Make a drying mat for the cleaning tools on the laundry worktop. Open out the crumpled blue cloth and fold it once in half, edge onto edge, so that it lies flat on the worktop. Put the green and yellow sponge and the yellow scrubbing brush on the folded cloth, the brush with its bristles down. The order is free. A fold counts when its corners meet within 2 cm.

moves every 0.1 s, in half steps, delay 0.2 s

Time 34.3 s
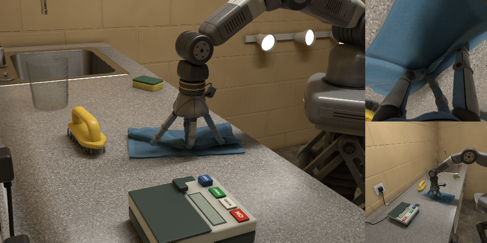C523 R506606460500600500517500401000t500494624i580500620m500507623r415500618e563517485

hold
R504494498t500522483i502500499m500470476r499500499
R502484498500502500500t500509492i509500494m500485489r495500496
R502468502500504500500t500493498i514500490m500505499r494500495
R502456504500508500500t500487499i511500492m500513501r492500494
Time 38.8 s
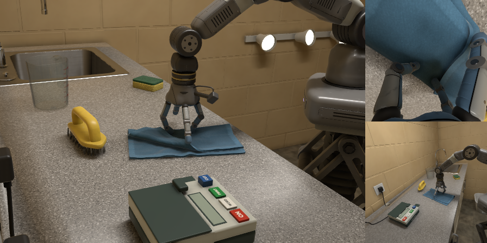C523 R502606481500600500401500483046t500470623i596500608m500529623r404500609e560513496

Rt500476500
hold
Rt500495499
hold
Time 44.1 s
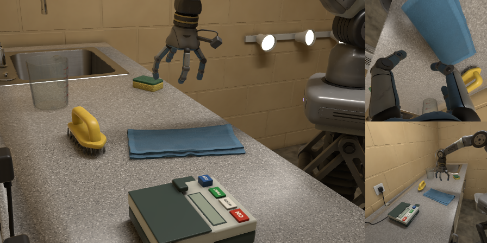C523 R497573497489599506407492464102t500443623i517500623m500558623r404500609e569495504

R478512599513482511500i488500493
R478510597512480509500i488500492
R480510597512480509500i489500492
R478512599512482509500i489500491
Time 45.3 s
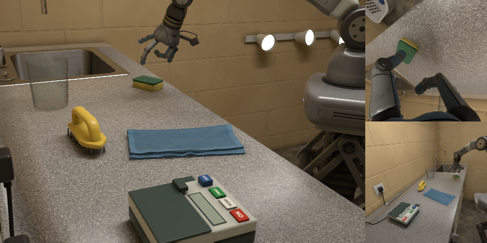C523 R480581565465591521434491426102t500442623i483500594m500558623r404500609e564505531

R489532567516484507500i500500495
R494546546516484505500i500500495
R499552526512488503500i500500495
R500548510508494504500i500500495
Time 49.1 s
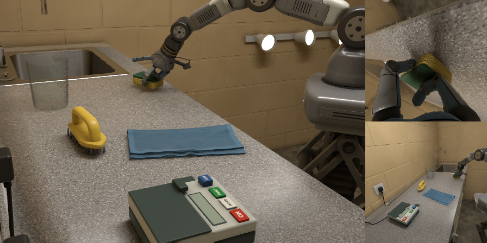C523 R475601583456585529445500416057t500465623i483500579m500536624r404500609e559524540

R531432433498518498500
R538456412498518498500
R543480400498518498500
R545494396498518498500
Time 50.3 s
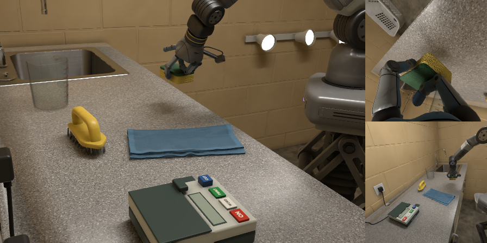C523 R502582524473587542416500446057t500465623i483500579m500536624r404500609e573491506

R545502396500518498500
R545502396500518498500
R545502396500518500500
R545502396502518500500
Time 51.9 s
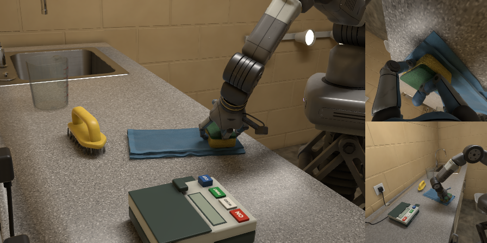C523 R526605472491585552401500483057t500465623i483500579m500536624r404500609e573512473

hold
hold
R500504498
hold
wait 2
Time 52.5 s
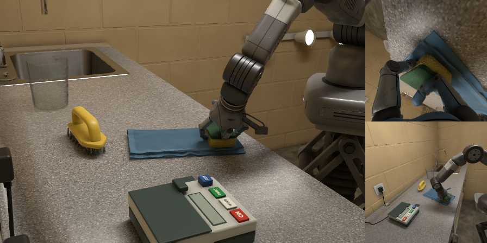C523 R526605472491585552401500483057t500465623i483500579m500536623r404500609e573512473

Rt500483500m500513500r509500507
Rr513500509
Rm500512500r513500509
Rm500508500r514500508
Rt500499500r512500506
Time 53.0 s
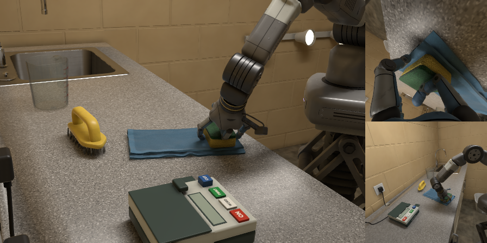C523 R526605472491585552401500483081t500451623i483500579m500546624r413500615e573512473

hold
Rm500501499r507500502
Rr506500502
Rr504500501
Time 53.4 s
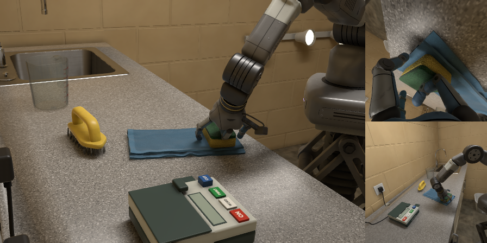C523 R526605472491585552401500483089t500449623i483500579m500551623r428500622e573512473

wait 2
R502478498
R502454498500500502500
R502436498494500506500
R500426498488502511500
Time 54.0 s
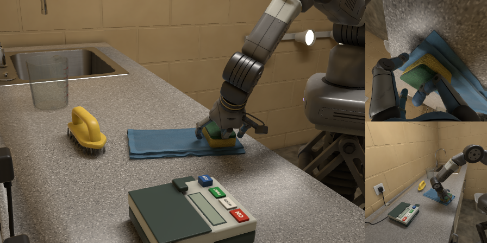C523 R526603472491585552401500483089t500449623i483500579m500551623r430500623e573511474

R488424499483504517500
R470434499477506521500
R446454500473506523500
R426474499473506523500
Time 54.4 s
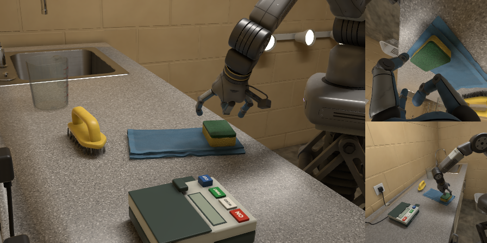C523 R524586472483589543402488486089t500449623i483500579m500551623r431500623e580495481

R418488500473506523500
R416496500471506523500
R416496500471506523500
R416496500471506523500
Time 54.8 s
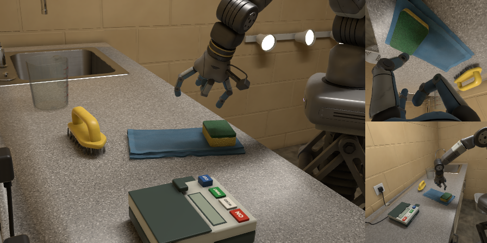C523 R509581472471592527404471494089t500449623i483500579m500551623r431500623e578494486

R416498500469506523500
R416498500469506521500
R416498500469504521500
R416498500469504521500
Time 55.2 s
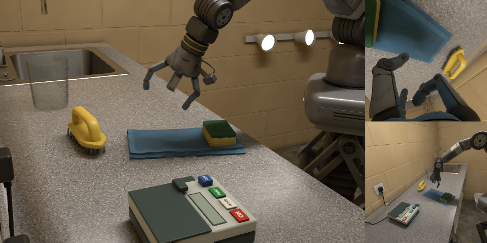C523 R490580471456590507411456508089t500449623i483500579m500551623r431500623e572498491

R418502498469506519500
R422508494469504519500
R429520487467504520500
R441528483469504517500
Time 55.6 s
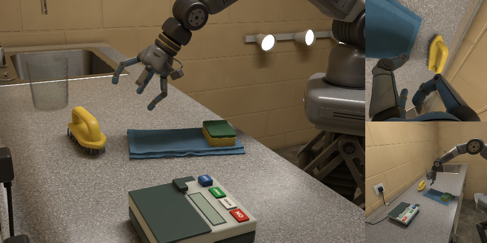C523 R468580471442581486419446525089t500449623i483500579m500551623r431500623e562509496

R467520487480502511500
hold
R504502494
hold
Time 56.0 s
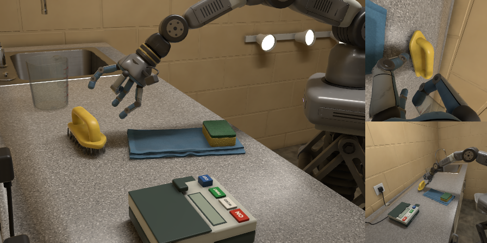C523 R457583469434571474425445537089t500449623i483500579m500551623r431500623e558517497

hold
hold
hold
R504500496
R506500496
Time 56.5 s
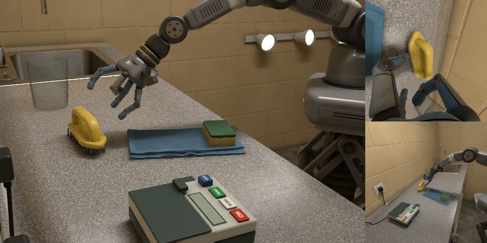C523 R457584469434571474426445537089t500449623i483500579m500551623r431500623e558518497

hold
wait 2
Rt500518500i503500509m500487500r507500501
Ri504500511r515500504
Ri505500511m500488500r515500503
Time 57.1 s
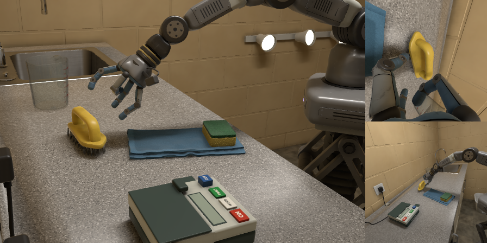C523 R457584469434571474425445537088t500449623i483500579m500551623r431500623e558517497

Ri506500510m500490500r515500502
Ri507500510r515500501
Ri507500510r513500500
Ri508500510r511500500
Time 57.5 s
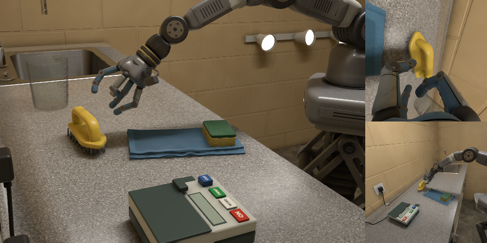C523 R457584469434571474425445537057t500466623i488500592m500536623r448500626e558517497

Ri508500509r508500499
Ri509500509r506500498
Ri510500508r504500498
Ri510500508r504500498
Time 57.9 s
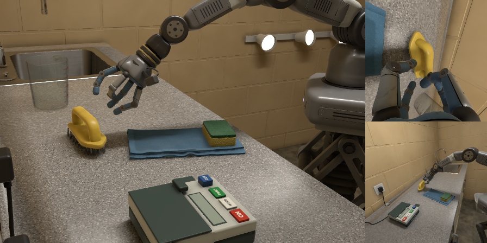C523 R457584469434571474425445537053t500467623i497500604m500533623r461500626e558517497

Ri511500507r504500498
Rt500502500i495500500m500501500r505500499
Ri512500506
Ri512500506
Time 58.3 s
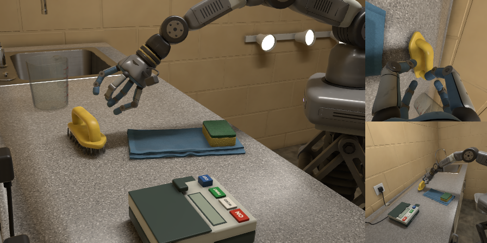C523 R457584469434571474425445537053t500467623i508500613m500533623r466500624e558517497

Ri512500506m500501500
Ri513500505
Ri513500504
Ri513500504
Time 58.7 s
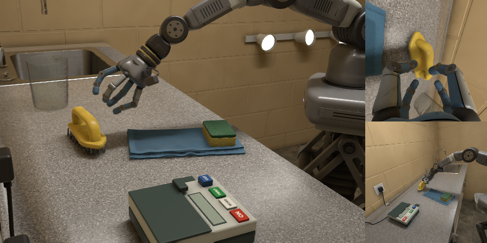C523 R457584469434571474425445537052t500469623i517500618m500534623r469500623e558517497

Ri511500502
Ri507500501
hold
hold
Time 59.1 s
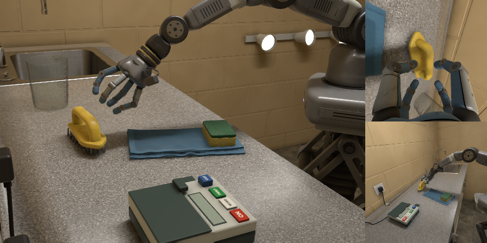C523 R457584469434571474425445537053t500469623i531500623m500535623r469500623e558517497

R487516489496500508500
R473532481493500516500
R469536481493500518500
R471530483493502520500
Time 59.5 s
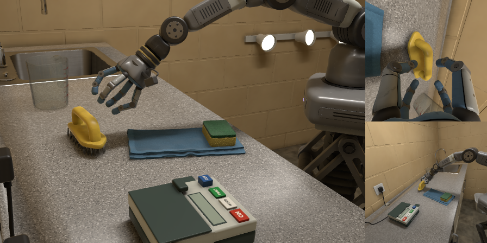C523 R455586467432567472428442538053t500469623i534500623m500535623r469500623e556522497

R479524485491502518500
R485518489493500516500
R486514491495500512500
R485512489
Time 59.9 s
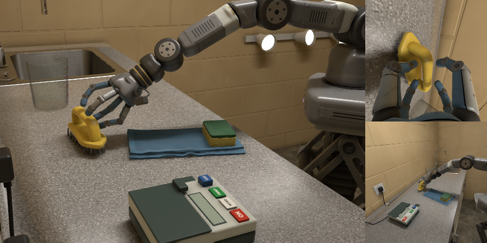C523 R449592465424557470436436542053t500469623i534500623m500535623r469500623e555531496

R492510492
hold
R504496500
hold
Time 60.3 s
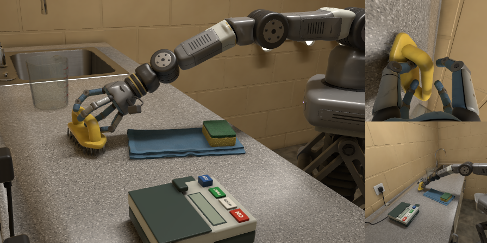C523 R445595463421552468439434544053t500469623i534500623m500535623r469500623e554543496

hold
hold
Rt500507501i496500501m500496501r504500501
Rt500506502
Rt500506502i496500501m500496501r504500501
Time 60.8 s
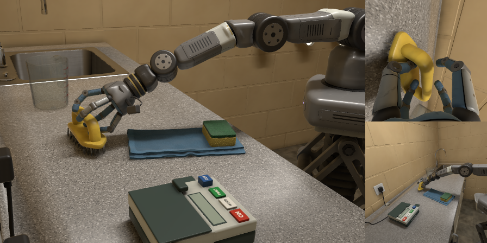C523 R444595463421552468439434544053t500469623i534500623m500535623r469500623e554543496

Rt500506501i496500501m500496501r504500501
Rt500506501i496500501m500496501r504500501
Rt500507501i496500501m500496501r504500501
Rt500508500i496500501m500496501r504500501
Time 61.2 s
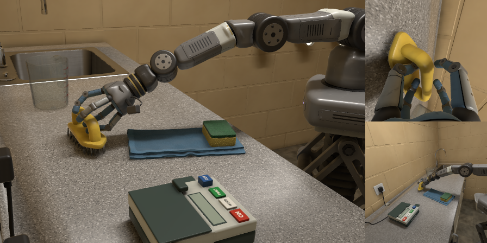C523 R444595463421552468439434544039t500477625i530500624m500530625r473500625e554543496

Rt500510498i496500501m500496501r504500501
Rt500511497i496500501m500496501r504500501
Ri496500501m500496501r504500500
Rt500507497i496500501m500496500r506500499
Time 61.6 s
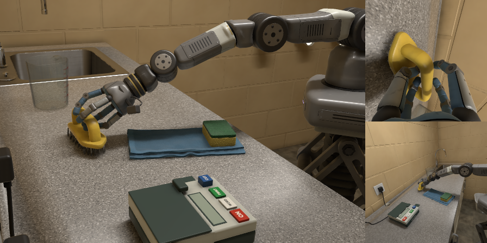C523 R444595463421552468439434544027t500486626i526500626m500526626r477500626e554543496

Rt500508497i496500500m500496501r506500499
Rt500508496i494500500m500496500r506500499
Ri494500499m500496500r506500499
Rt500502499i494500499m500494500r507500498
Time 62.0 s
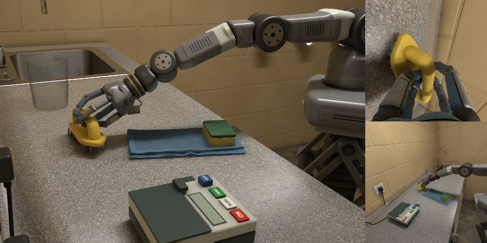C523 R444595463421552468439434544015t500495622i522500627m500524627r483500626e554543496

R506498500t500499500i493500499r507500498
Rt500495502
R508498500
Rt500498501
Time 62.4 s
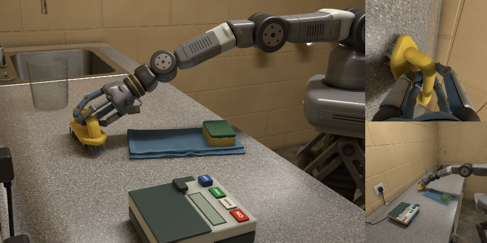C523 R444595463421552468439434544012t500495622i519500627m500521628r490500625e554544496

Ri496500499r503500499
R510482500502498500500t500502500i496500499r504500498
R516454499504492498500t500503499i496500499r506500497
R524440501506482494500t500503499i495500499r508500496
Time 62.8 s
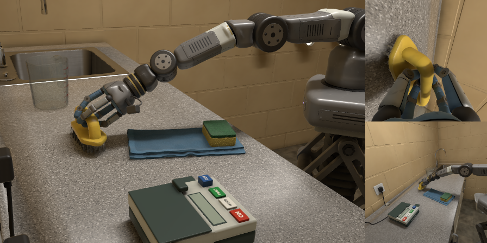C523 R444594463421552468439434544012t500492624i515500626m500518628r491500624e554543496

R528440503508474492500r509500495
R534450504510470490500
R546458502510468490500
R556468503506468492500
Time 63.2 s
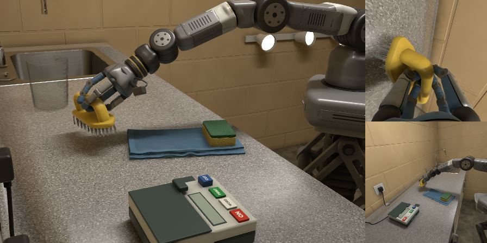C523 R448582463429557459430435531011t500493624i514500627m500518628r492500623e555528499

R562480503504466492500
R566492503504466494500
R568498503504466494500
R568500503502466496500
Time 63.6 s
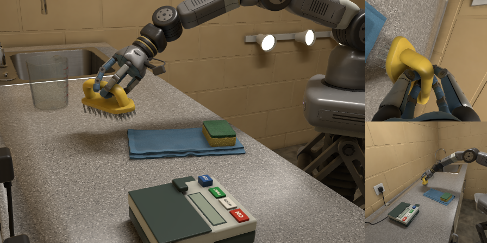C523 R460576464445563446421439509011t500493624i513500627m500518628r493500623e558515504

R568502503500466496500
R568502503498466498500
R568502503496464498500
R566508501494464500500
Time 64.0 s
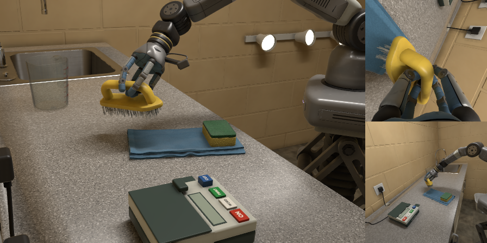C523 R475576465462565434420441488011t500493624i513500627m500518628r493500623e561508508

R560516501492466502500
R550526502490468502500
R538536502490468502500
R524542499488468503500
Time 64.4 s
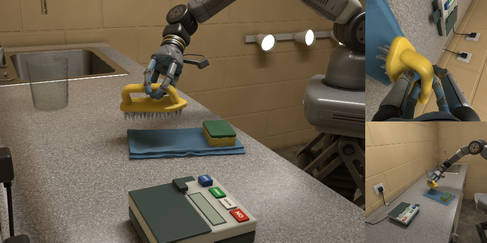C523 R488577466478561424425440473011t500493624i513500627m500518628r493500623e561507510

R514544499488472505500
R510536498490480504500
R508516498
hold
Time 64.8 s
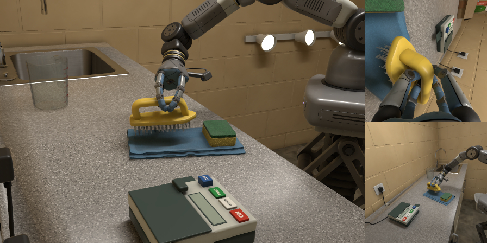C523 R494587467497553415435434462011t500493624i513500627m500518628r493500623e555521513

hold
hold
hold
hold
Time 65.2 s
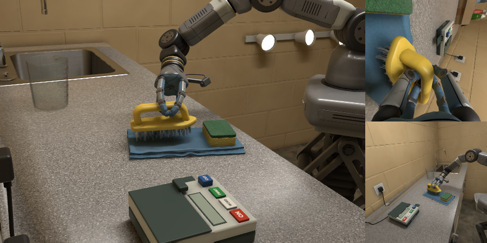C523 R494588467498551414436433462011t500493624i513500627m500518628r493500623e555521514

R502500496
hold
R504500496
hold
hold
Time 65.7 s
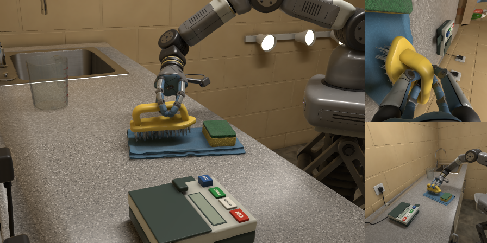C523 R494588466498551414436434462011t500493624i513500627m500518628r493500623e555522514

R510510500
R518520499
R514520499
R506516498
R504512498
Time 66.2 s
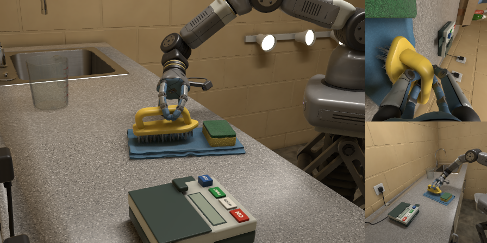C523 R496591467498551414436434462011t500493624i513500627m500518628r493500623e555522514

hold
R504502498
hold
R502502496
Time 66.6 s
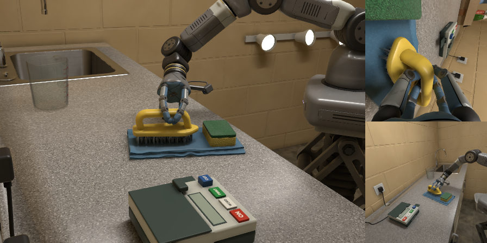C523 R496592467498551414436433462011t500493624i513500627m500518628r493500623e554523514

hold
Rt500500499r500500501
Ri496500499
Rt500495499i504500500m500504500r496500500
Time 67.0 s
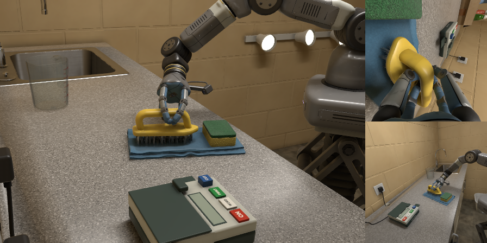C523 R496593467498551414436434462011t500493624i512500626m500518628r493500623e554523514

Rt500494500r496500500
Rt500494500m500504500r496500500
Rt500494499i504500500m500504499r496500500
Rt500494499i504500500m500504500r496500500
